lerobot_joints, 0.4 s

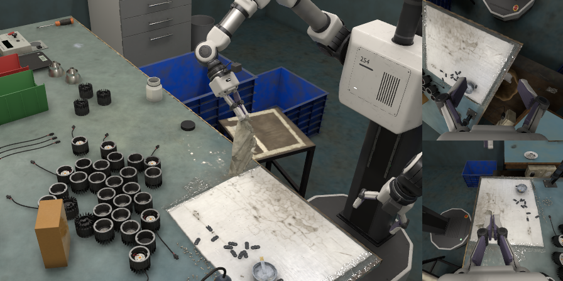R joints 136 8 87 48 -69 53, 596 -140 292, -7 78 -62, 100 9 0, 2. L joints 143 26 101 -2 -45 6, 538 326 210, 0 -34 -94, -34 88 -32, 96. Torso joints 619. Camera 1404 721 1060, -50 -63 -59, -80 60 4
{"right_j1.pos": 135.6, "right_j2.pos": 8.5, "right_j3.pos": 86.9, "right_j4.pos": 48.4, "right_j5.pos": -69.3, "right_j6.pos": 53.0, "right_grip.pos": 2, "left_j1.pos": 143.3, "left_j2.pos": 25.6, "left_j3.pos": 100.6, "left_j4.pos": -1.5, "left_j5.pos": -44.9, "left_j6.pos": 6.0, "left_grip.pos": 100, "t1.pos": 618.5}

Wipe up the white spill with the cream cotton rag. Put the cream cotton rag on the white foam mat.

{"right_j1.pos": 135.4, "right_j2.pos": 9.3, "right_j3.pos": 86.4, "right_j4.pos": 47.6, "right_j5.pos": -69.6, "right_j6.pos": 53.2, "right_grip.pos": 2, "left_j1.pos": 143.3, "left_j2.pos": 25.5, "left_j3.pos": 100.6, "left_j4.pos": -1.4, "left_j5.pos": -44.9, "left_j6.pos": 6.0, "left_grip.pos": 100, "t1.pos": 618.5}
